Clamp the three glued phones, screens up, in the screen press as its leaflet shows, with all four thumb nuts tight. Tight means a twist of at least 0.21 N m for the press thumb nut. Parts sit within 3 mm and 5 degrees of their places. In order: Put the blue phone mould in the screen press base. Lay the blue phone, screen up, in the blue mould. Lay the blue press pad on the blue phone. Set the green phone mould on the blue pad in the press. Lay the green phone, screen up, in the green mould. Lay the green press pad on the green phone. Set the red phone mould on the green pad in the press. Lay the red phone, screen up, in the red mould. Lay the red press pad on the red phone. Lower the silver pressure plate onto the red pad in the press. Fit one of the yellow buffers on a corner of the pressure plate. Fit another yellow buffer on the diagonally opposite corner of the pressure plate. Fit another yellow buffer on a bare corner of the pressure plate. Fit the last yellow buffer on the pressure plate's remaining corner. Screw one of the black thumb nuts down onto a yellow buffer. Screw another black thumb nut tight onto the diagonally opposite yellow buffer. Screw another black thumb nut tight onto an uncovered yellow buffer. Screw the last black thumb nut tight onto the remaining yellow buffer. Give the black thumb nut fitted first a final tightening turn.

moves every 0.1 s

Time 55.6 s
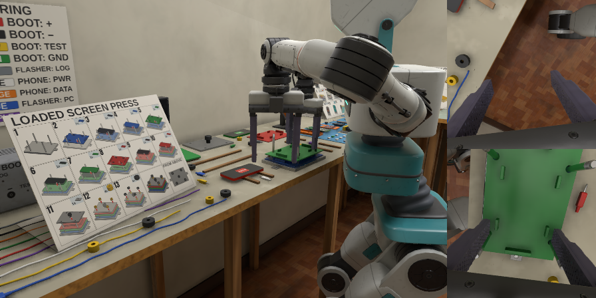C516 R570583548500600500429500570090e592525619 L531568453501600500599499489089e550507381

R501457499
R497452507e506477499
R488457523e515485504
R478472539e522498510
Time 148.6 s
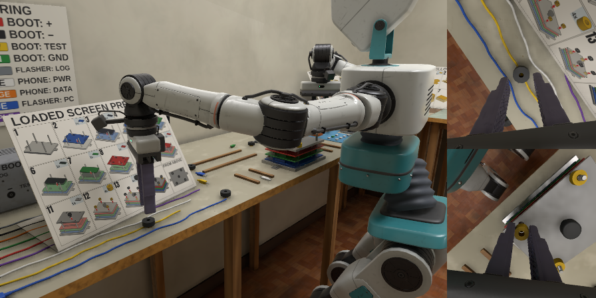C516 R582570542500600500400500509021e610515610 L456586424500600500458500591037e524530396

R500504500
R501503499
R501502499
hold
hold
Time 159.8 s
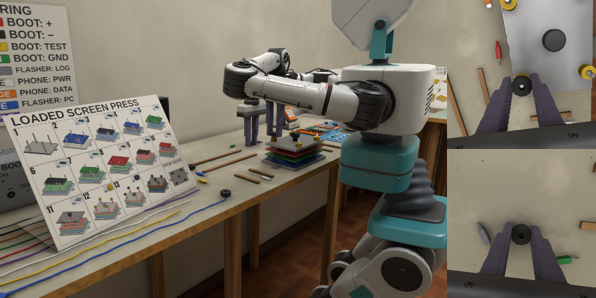C516 R527596591500600500426500433028e600532606 L543573540500600500562500422029e510519474

L500499499500555500500
L500499498500555500500e500496498
L499499498500556500500e500491496
L499500498500556500500
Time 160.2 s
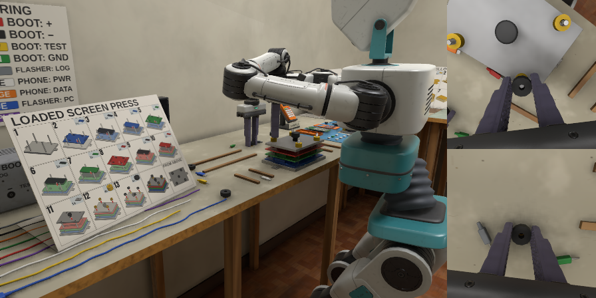C516 R527596591500600500426500433028e600532606 L544573540500600500494500400029e510519474

L499500498500555500500
L499499498500555500500e499502498
L499499498500556500500e500493496
L499499498500556500500
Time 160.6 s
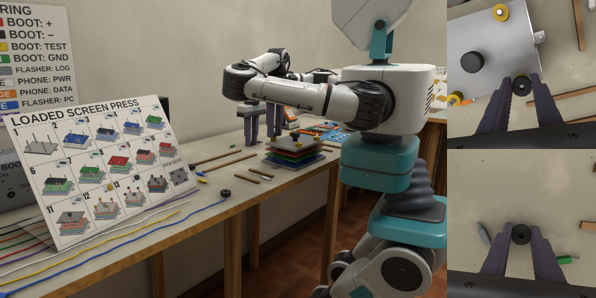C516 R527596591500600500426500433028e600532606 L543573539500600500415500448029e509519473

L499499499500555500514
L499499499500555500509e499505500
L499499499500548500500
L500499501500508500500
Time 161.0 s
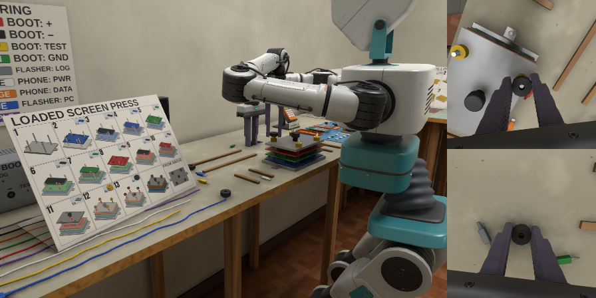C516 R527596591500600500426500433028e600532606 L543573539500600500403500524029e509521473

L501499502500464500500
L501499502500444500500
L501501500500441500500
L500501500500441500500e501490497
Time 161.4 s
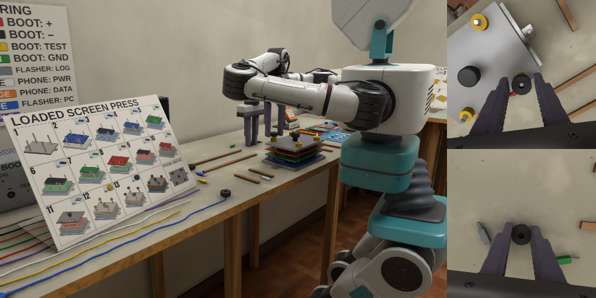C516 R527596591500600500426500433028e600532606 L543573539499600500410500457038e510519473

L500501500500441500500
L500500500500441500500
L500501500500441499500
L499500500501441499500
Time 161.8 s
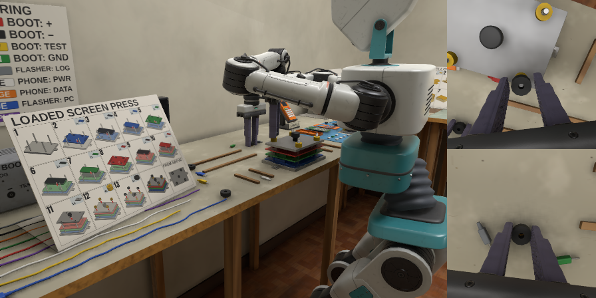C516 R527596591500600500426500433028e600532606 L543573539499600500467500406038e510515473

L500500500500441500500e502488497
L500500500500441500500
L500500501500441500500
L500500500500442500500
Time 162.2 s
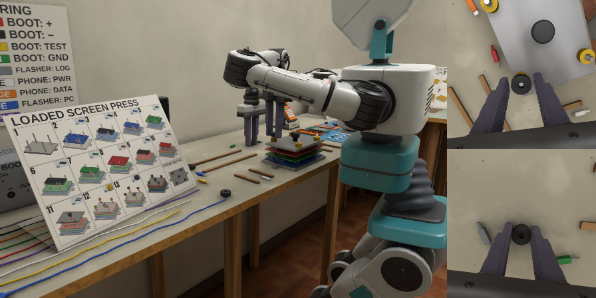C516 R527596591500600500426500433028e600532606 L543573540500600500554500416038e511511472

L500500500500442500500
L500500499501441500500
L500500499501441500500e503487495
L500500500500441500500
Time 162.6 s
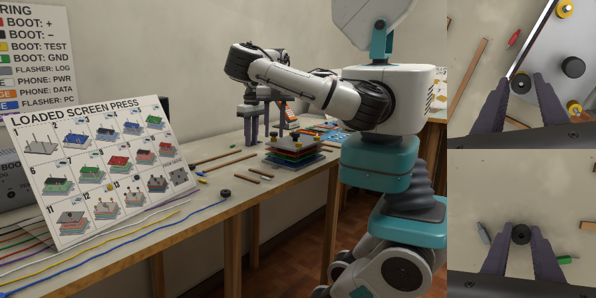C516 R527596591500600500426500433028e600532606 L543574539500600500600500500038e512506470

L500499501500441500500
L500499501500441500500
L500499500500441500500e506485498
L500500500500442500500
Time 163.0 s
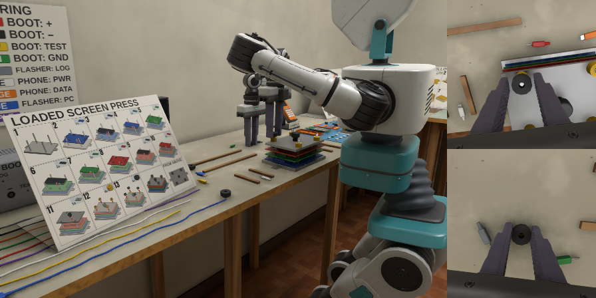C516 R527596591500600500426500433028e600532606 L543573539500600500562500578038e514500470

L500501500500442500500
L500501500500441500500
L501500500500441500485e509483498
L501500500500441500500
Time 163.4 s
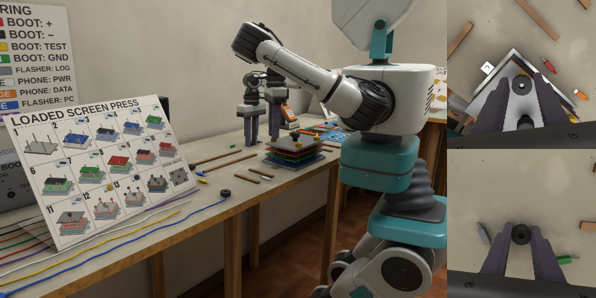C516 R527596591500600500426500433028e600532606 L543574539500600500478500598038e518494470

L500500500500450500500
L500500500500491500500
L500500500500535500500
L500500500500555500500
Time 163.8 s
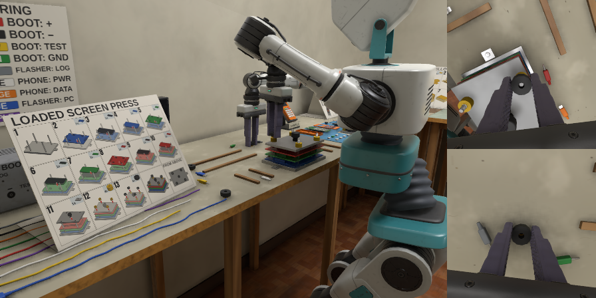C516 R527596591500600500426500433028e600532606 L543574540500600500462500593029e518493470

L500500500500559500494
L500500500500559500500
L500499500500559500500
L500499500500559500500e495511500
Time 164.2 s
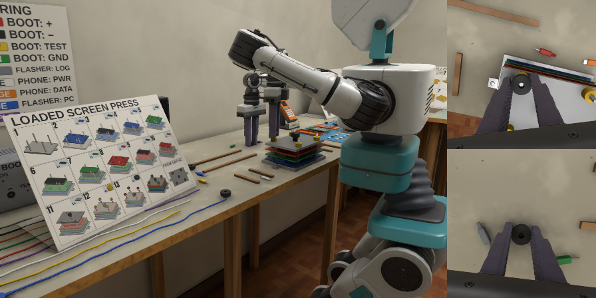C516 R527596591500600500426500433028e600532606 L543574540500600500549500587029e515500470

L500499500500559500500
L500499500500559500500
L500499500500559500500
L500499500500559500500
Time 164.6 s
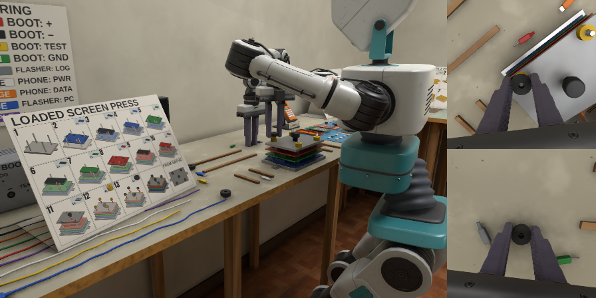C516 R527596591500600500426500433028e600532606 L543574540500600500599500516029e512506471

L500500500500559500500e497509502
L500499500500559500500
L500499500500559500500
L500499500500559500500
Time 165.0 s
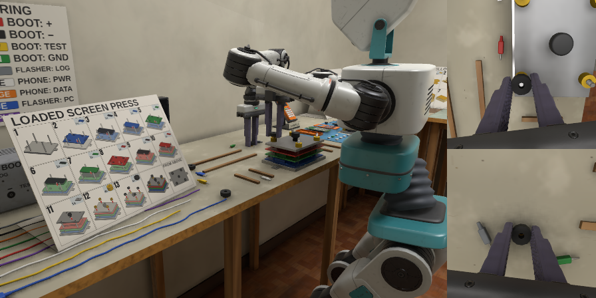C516 R527596591500600500426500433028e600532606 L543574540500600500574500433029e511510471

L501499500500559500500
L501500500500559500500
L501500500500559500500e499506501
L501500499500559500500
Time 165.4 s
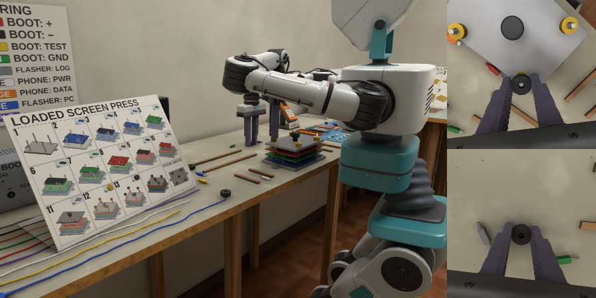C516 R527596591500600500426500433028e600532606 L543574540500600500494500400029e510515472

L500500499500559500500
L500500499500559500500
L500499499500559500500
L501499499500559500500
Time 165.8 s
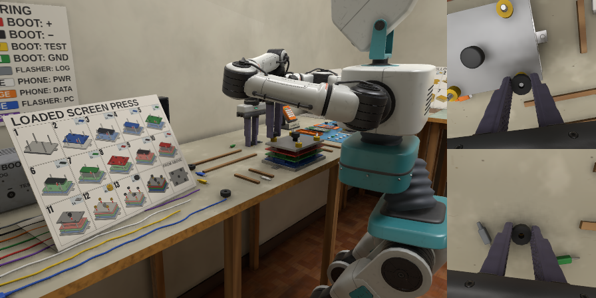C516 R527596591500600500426500433028e600532606 L543574540500600500418500443029e510519473

L500499499500559500514e499504500
L500499499500559500509
L500500499500554500500
L500499499500534500500
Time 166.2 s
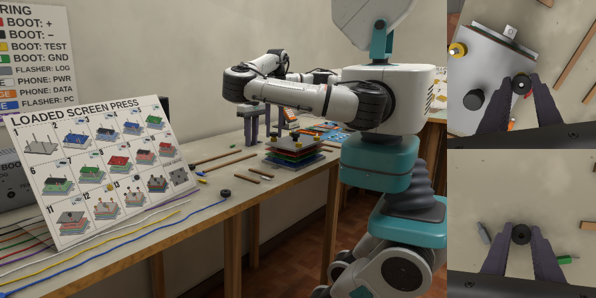C516 R527596591500600500426500433028e600532606 L543574540500600500403500526029e509521474

hold
hold
hold
hold
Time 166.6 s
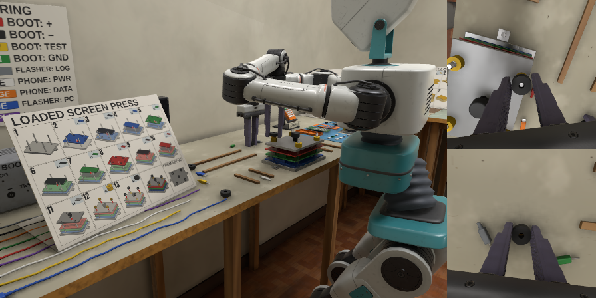C516 R527596591500600500426500433028e600532606 L543574539500600500407500536038e509522474

L500500500
L500501500500500500500
hold
hold
L500500500500476500500
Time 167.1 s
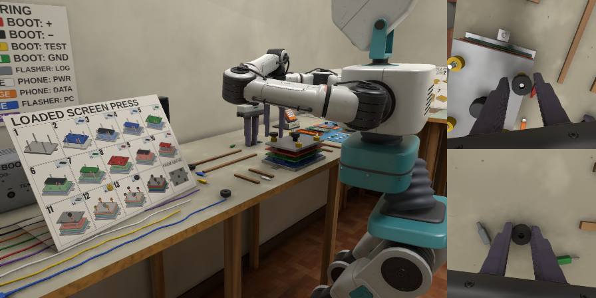C516 R527596591500600500426500433028e600532606 L543574539500600500407500536038e509522474

L500500501500453500500
L500501500500445500500
L500501500500444500500
L500500500500444500500e501490498
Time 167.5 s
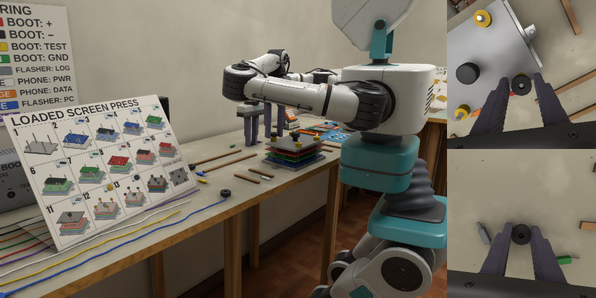C516 R527596591500600500426500433028e600532606 L543574540499600500408500460038e509520473

L500499500500444500500
L500499500500444500500
L500500500500444499500
L500500500500444499500
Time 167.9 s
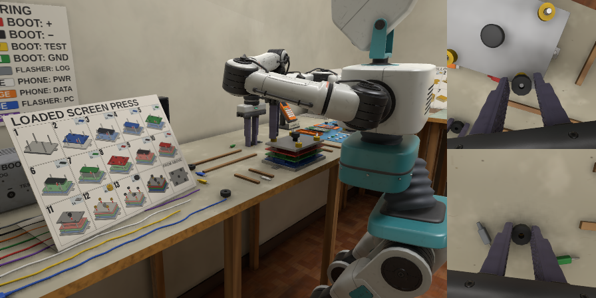C516 R527596591500600500426500433028e600532606 L543574540500600500470500405038e510516473

L500500500500444500500e502490498
L501500500500444500500
L501500500500444500500
L500500500501444500500
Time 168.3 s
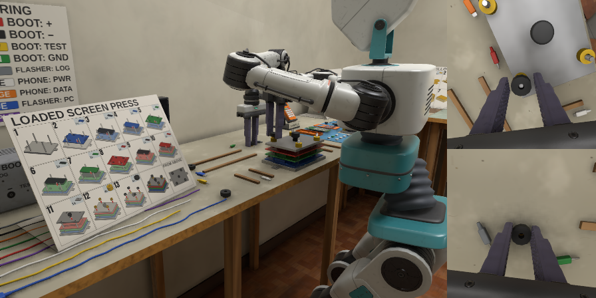C516 R527596591500600500426500433028e600532606 L543574540500600500561500421038e511512472

L499500500501444500500
L500500500500444500500e503488497
L500500500500444500500
L500499500500444500500
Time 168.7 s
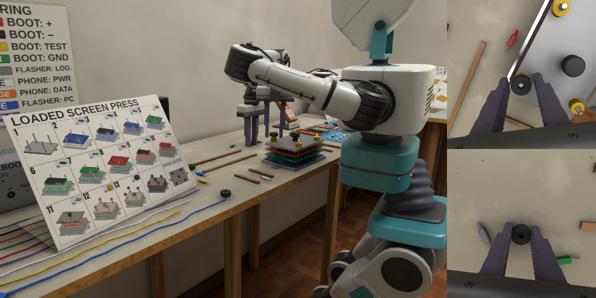C516 R527596591500600500426500433028e600532606 L543574540500600500599500483038e512508471

L500500500500444500500
L500500500500444500500
L500499500500444500500e504486496
L500499500501444500500
